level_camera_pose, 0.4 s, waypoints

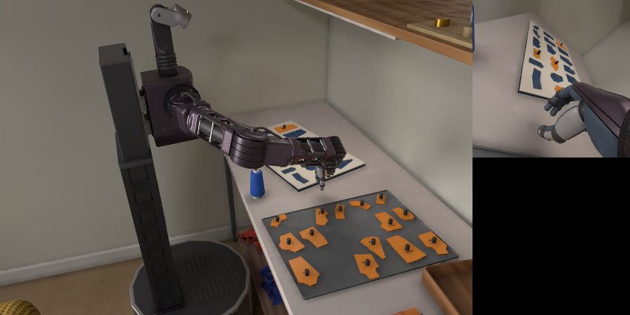R 216 726 1086, 0 100 1, 5 -1 100, 25, tips 13 21 105, 20 58 106, 5 58 105, -8 34 56, -18 33 50. Base. Camera 782, -4 49 87, 100 8 0
R554681521500600501505499600025t500500500i500500500m500500500r500500500l500500500 B500500500

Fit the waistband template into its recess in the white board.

R565683500500600500521500598025i500501500m500501500l501499500
